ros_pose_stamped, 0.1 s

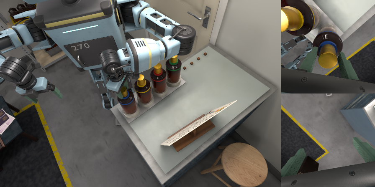R 380 -197 285, 0 0 -100, 0 100 0, 110. L 384 144 232, 0 0 -100, 86 -51 0, 47. Base. Camera 832 263 910, -53 -5 -85, 13 98 -14
right_pose: {position: {x: 0.3796, y: -0.1969, z: 0.2851}, orientation: {x: -0.001, y: -1.000, z: 0.000, w: 0.000}}
right_gripper: {position: 0.1100}
left_pose: {position: {x: 0.3839, y: 0.1436, z: 0.2316}, orientation: {x: 0.869, y: 0.495, z: 0.001, w: 0.000}}
left_gripper: {position: 0.0470}
base: {forward: 0.0000, left: 0.0000, turn_left: 0.000}

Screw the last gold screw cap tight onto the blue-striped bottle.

right_pose: {position: {x: 0.3795, y: -0.1970, z: 0.2846}, orientation: {x: -0.001, y: -1.000, z: 0.000, w: 0.001}}
left_pose: {position: {x: 0.3838, y: 0.1435, z: 0.2321}, orientation: {x: 0.870, y: 0.493, z: 0.002, w: 0.001}}
